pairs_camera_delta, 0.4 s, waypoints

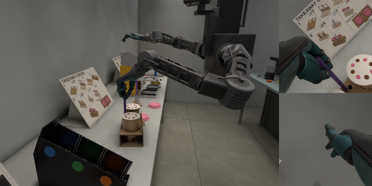R -83 -361 1402, -71 66 23, -70 -69 -19, 0, tips 54 105 72, 21 103 125, 0 88 123, -14 103 122. L -65 16 894, -8 94 32, 89 21 -40, 0, tips 13 -44 123, 26 -59 127, 6 -52 123, -11 -43 56. Camera 1246, 0 -95 -30

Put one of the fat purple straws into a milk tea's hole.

R: position x=+0 y=+1 z=+0 rotation rx=+0.1 ry=+0.3 rz=-0.9 thumb thumb_x=+1 thumb_y=+0 thumb_z=+1 index index_x=+0 index_y=+1 index_z=+0 middle middle_x=+0 middle_y=+1 middle_z=+0 ring ring_x=+1 ring_y=+0 ring_z=+0 | L: position x=+4 y=+1 z=-2 rotation rx=+0.5 ry=-0.7 rz=+2.3 thumb thumb_x=+3 thumb_y=-7 thumb_z=-2 index index_x=-3 index_y=+10 index_z=-3 middle middle_x=+0 middle_y=+1 middle_z=+0 ring ring_x=+0 ring_y=+0 ring_z=+0
